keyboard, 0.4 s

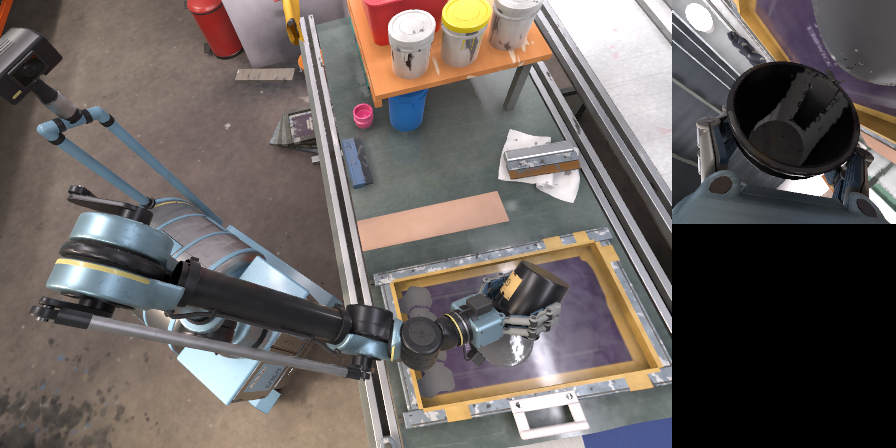R 274 771 158, 91 21 36, -41 55 73, 98. Camera 893, -14 90 40, 99 15 0

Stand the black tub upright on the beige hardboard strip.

> a1 s1 x18
